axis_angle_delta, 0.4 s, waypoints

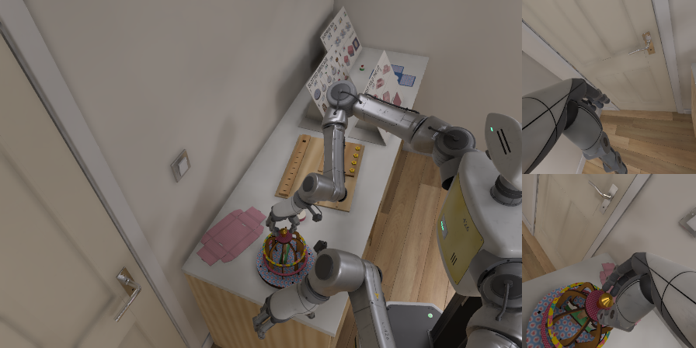R 593 -135 216, 0 0 -100, 100 6 0, 32, tips 15 26 134, 26 75 135, 6 74 135, -11 44 68. L 569 250 414, 0 0 -100, -96 -29 0, 104, tips 9 10 133, 25 -112 135, 6 -113 135, -11 -113 131. Base. Camera 531 625 1310, 11 -68 -73, -99 -8 -7

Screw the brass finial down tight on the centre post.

right position: -0.1 -0.1 -0.1; rotation: 0.00 0.01 1.00 43.4; gripper: 3.2; thumb: 0.0 0.1 0.1; index: 0.0 0.0 0.0; middle: 0.1 0.0 0.0; ring: 0.0 0.0 0.3
left position: 0.0 -0.1 0.0
base: 0.0 0.0 0.0
